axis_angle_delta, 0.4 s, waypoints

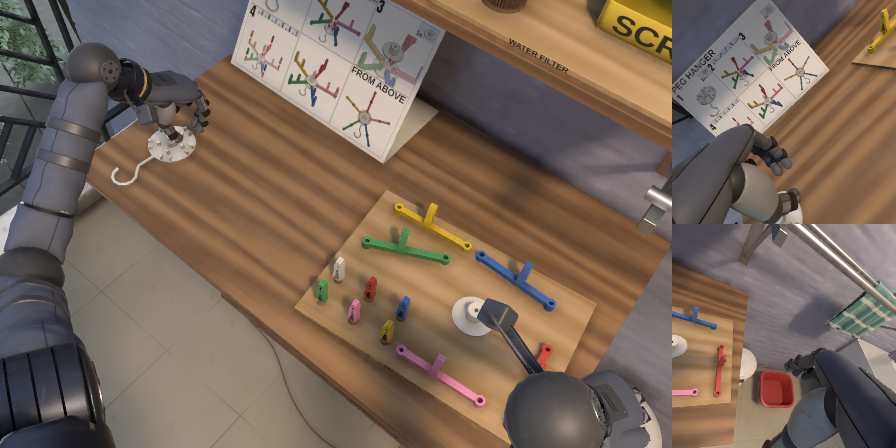R 561 29 282, 0 0 -100, 100 0 0, 96, tips 15 -12 123, 21 106 124, 4 106 125, -13 107 122, -28 104 102. L 321 723 132, 4 0 -100, -96 -29 -4, 24, tips 15 -27 124, 21 -67 126, 4 -66 125, -10 -39 67, -21 -39 60. Camera 226 -43 957, 26 49 -83, 91 -40 4

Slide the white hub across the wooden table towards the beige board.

right position: 0.0 0.0 0.0
left position: -2.4 9.7 -8.0; rotation: 0.12 -0.08 0.99 5.6; gripper: 2.4; thumb: -0.1 0.0 0.0; index: 0.0 0.0 0.0; middle: 0.0 0.0 0.0; ring: 0.0 0.0 0.0; little: 0.0 0.0 0.0
